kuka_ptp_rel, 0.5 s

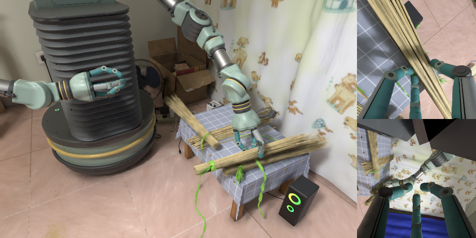R joints 51 40 -101 106 -144 -28 -140, 366 44 530, 8 100 0, 28 -2 96, 19, tips 0 -18 147, 15 9 146, -15 9 146. L joints 55 28 -83 33 -122 40 -3, 660 398 302, 43 10 -90, 90 -14 41, 28, tips 0 41 147, 8 -10 147, -8 -10 147. Torso joints 25. Camera 1063 -102 834, -74 38 -56, 47 88 -2

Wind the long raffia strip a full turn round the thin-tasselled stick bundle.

R: PTP_REL {A1 0.50, A2 -1.49, A3 -0.40, A4 -1.87, A5 0.22, A6 -0.09, A7 1.00}
R: GRIP(37.7)
R: SET_thumb({thumb_x 0.0, thumb_y -9.1, thumb_z 0.5})
R: SET_index({index_x 7.1, index_y 4.3, index_z 0.2})
R: SET_middle({middle_x -7.1, middle_y 4.4, middle_z 0.1})
L: PTP_REL {A1 4.41, A2 9.03, A3 -3.86, A4 19.42, A5 -8.72, A6 7.17, A7 10.96}
L: GRIP(13.1)
